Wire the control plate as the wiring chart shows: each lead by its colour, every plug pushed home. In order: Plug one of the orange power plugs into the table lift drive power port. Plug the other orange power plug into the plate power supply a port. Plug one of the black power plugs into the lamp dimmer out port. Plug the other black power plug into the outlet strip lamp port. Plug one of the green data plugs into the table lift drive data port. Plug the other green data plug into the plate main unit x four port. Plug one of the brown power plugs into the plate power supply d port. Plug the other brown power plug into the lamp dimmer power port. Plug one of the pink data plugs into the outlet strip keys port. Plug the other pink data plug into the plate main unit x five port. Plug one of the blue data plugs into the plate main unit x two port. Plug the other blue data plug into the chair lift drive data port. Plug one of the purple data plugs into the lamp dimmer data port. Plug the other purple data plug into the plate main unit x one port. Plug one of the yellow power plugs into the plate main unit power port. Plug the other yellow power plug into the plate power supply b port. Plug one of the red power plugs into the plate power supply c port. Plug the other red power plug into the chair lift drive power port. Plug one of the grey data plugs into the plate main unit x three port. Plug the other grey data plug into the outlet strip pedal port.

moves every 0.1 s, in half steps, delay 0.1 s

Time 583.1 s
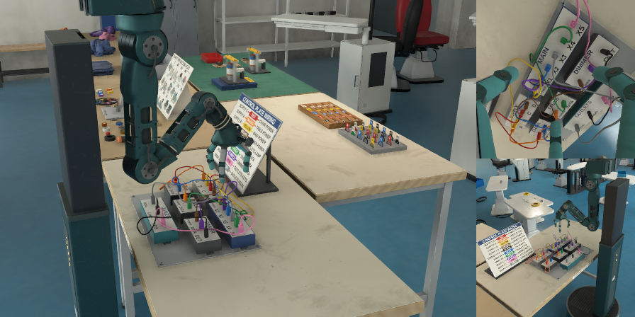C522 R495679662500600500406500467110t500437653i555532652m446531653e436658622

hold
hold
hold
hold
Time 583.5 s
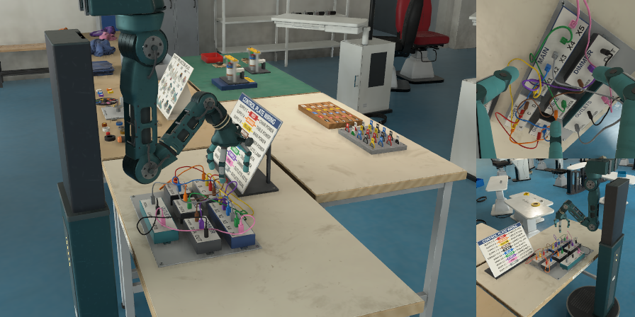C522 R495679662500600500406500467110t500437653i555532652m446531653e436658622

hold
hold
hold
hold
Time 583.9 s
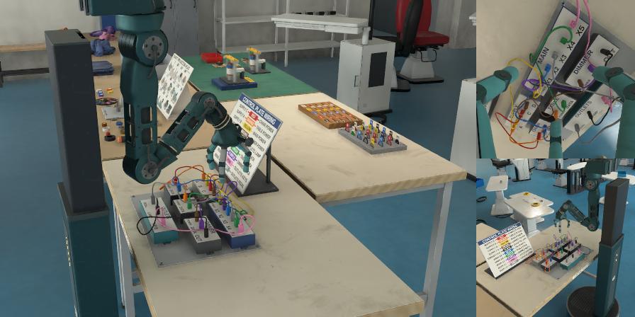C522 R495679662500600500406500467110t500437653i555532652m446531653e436658622

hold
hold
hold
hold
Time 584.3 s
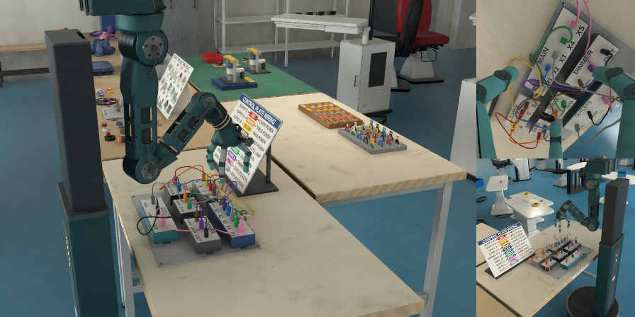C522 R495679662500600500406500467110t500437653i555532652m446531653e436658622

done
